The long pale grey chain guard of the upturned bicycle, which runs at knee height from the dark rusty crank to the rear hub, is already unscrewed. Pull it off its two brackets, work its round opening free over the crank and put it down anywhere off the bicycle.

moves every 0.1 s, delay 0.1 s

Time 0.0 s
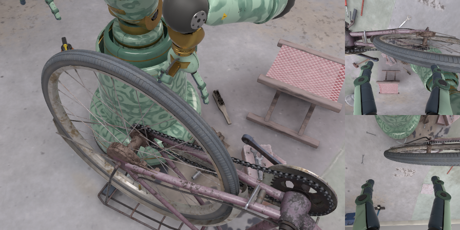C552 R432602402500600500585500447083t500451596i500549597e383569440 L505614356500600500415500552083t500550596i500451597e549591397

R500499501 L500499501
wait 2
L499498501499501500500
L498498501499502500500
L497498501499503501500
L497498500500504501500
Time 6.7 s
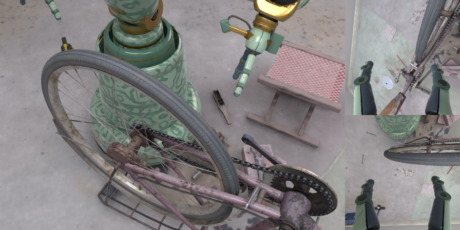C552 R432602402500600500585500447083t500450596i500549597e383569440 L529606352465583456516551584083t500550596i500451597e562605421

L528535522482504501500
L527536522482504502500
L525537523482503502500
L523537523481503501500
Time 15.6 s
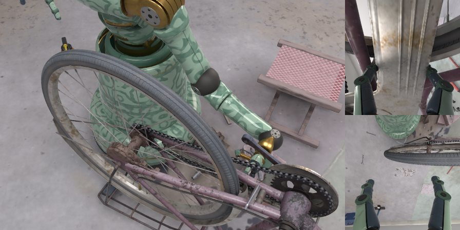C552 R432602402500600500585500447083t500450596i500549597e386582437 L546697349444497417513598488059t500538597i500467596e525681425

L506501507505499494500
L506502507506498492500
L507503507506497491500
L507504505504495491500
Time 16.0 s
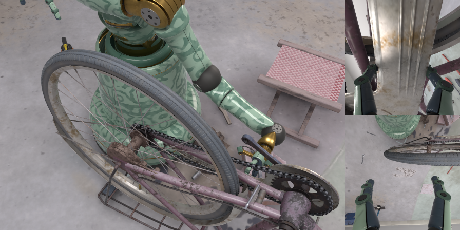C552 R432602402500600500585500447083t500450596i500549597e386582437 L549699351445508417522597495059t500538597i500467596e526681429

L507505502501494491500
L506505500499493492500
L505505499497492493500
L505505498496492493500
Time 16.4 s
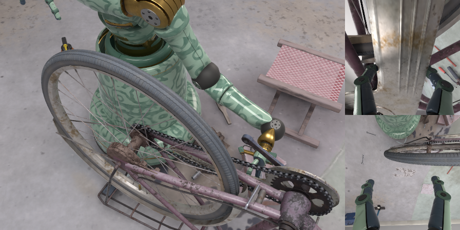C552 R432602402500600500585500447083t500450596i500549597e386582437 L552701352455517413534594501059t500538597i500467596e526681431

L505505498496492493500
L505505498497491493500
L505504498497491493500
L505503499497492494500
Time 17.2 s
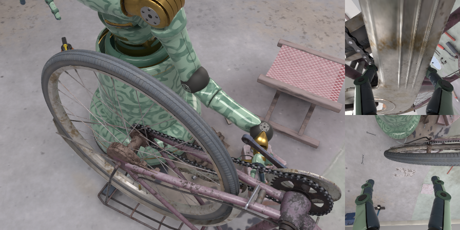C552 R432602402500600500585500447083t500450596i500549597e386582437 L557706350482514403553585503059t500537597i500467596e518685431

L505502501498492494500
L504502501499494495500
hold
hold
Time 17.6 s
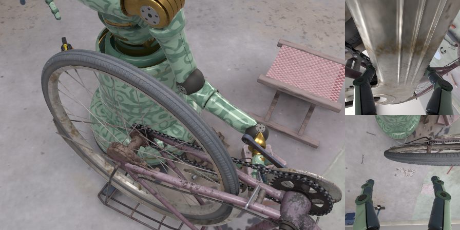C552 R432602402500600500585500447083t500450596i500549597e386582437 L560707350493512401559581506059t500536597i500466596e515686430

hold
Le495501496
L500500501e488502487
Le484502479
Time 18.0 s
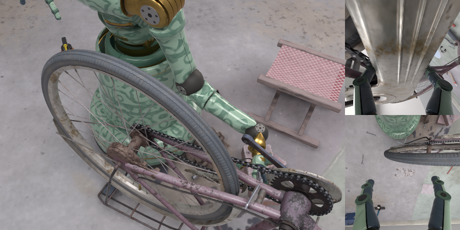C552 R432602402500600500585500447083t500450596i500549597e386582437 L560707350494511401559580506059t500536597i500466596e514686429

Le484500476
Le486498474
L499500501e487497476
L496499503501498499500e487499487
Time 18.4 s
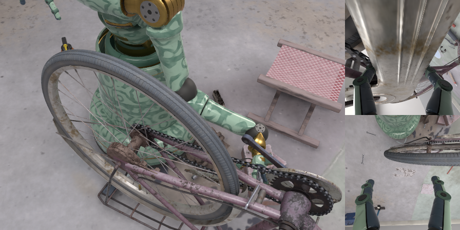C552 R432602402500600500585500447083t500450596i500549597e386582437 L560707350494511401559581506059t500536597i500467596e508686419

L494497505
L491496506502498499500
L488494507501498498500
L487493508500498498500
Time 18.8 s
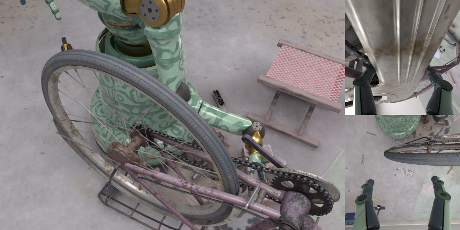C552 R432602402500600500585500447083t500450596i500549597e386582437 L557707351495513401559581507059t500537597i500467596e503686417

L487492509500498498500
L486492510
L484491511
L483491512
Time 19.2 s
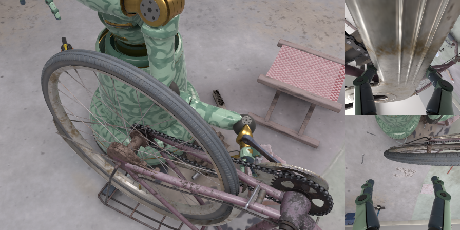C552 R432602402500600500585500447083t500450596i500549597e386582437 L552704355498513401560580509059t500538597i500468596e495688420

L482490513499501500500e479500504
L479489514e477498501
L478489515500502500500e475496499
L477489517500503500500e476496499
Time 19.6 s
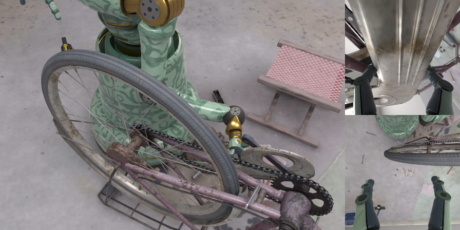C552 R432602402500600500585500447083t500450596i500549597e386582437 L543700361497513401560580508059t500538597i500468596e485688423

L477489517e477496502
L478489517500503501500e478495500
L480489519500504501500t500467494i500540492e482495501
L485490521500503500500e486497507
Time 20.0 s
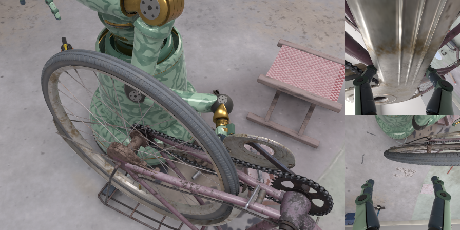C552 R432602402500600500585500447083t500450596i500549597e386582437 L534696368493513401560580506059t500538597i500468596e475686423

L491491524501503500500e492498506
L502493527503501501500e501500502
L512496529504499502500e509503500
L520497529506497502500e516505500
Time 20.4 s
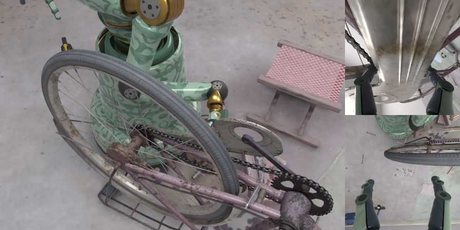C552 R432602402500600500585500447083t500450596i500549597e386582437 L530693379490516402559580507059t500538597i500468596e472685425

L524498528508495502500e518505501
L525499522509491502500
L524499515509489501500
L522500510510488500500
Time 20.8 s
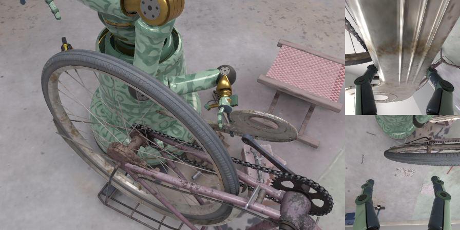C552 R432602402500600500585500447083t500450596i500549597e386582437 L540693390497527404555581521059t500538597i500468596e479687426

L520500506510487500500
L519500502510486500500
L518501500510486500500
L517501501510486500500
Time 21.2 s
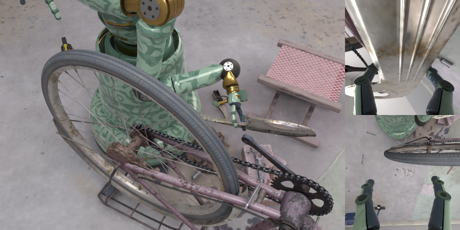C552 R432602402500600500585500447083t500450596i500549597e386582437 L549693392513539409550577540059t500539597i500468596e482687425

L517501502510485500500
L518502504511485500500
L519503508512485500500
L520504513512485500500
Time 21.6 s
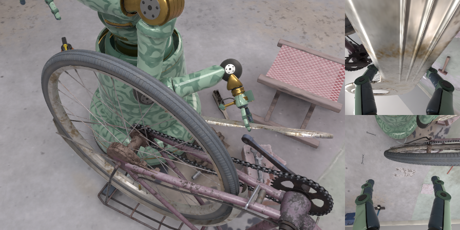C552 R432602402500600500585500447083t500450596i500549597e386582437 L558695393534555424537567564059t500539597i500468596e483687421

L521505517512486500500
L522506521512486501500e512501495
L522507525512486502500e514501495
L522509530513486502500e515501499
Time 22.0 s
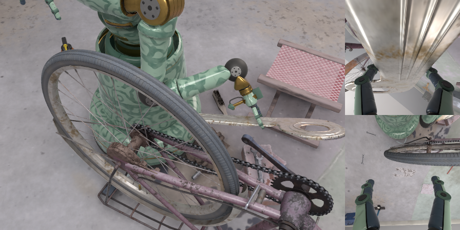C552 R432602402500600500585500447083t500450596i500549597e386582437 L568698400548567444520553582059t500539597i500468596e487687419

L523510533513486503500e517501503
L523511535512486504500e519501505
L523512537512486504500e520501506
L522513538513487505500e521500507
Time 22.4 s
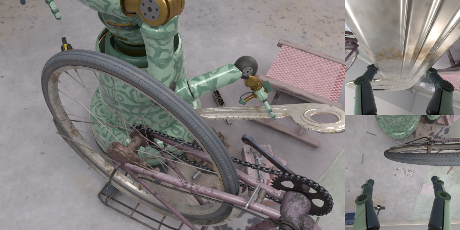C552 R432602402500600500585500447083t500450596i500549597e386582437 L578703414554578470499536593059t500539597i500468596e495688420

L522514540512487505500e522499509
L521515542512486505500e523499511
L519516544512486505500e523498512
L517516545511486505500e522497516
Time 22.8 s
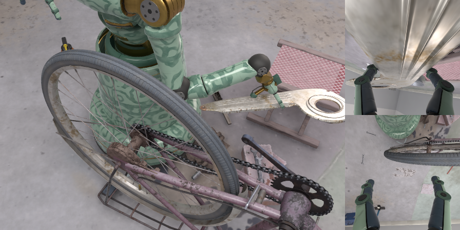C552 R432602402500600500585500447083t500450596i500549597e386582437 L588710432551586497478517596059t500538597i500468596e506688425

L515516547510486505500e519497529
L511516549509487504500e515497538
L508515550508487503500e513495532
L504514549506488502500e512495518
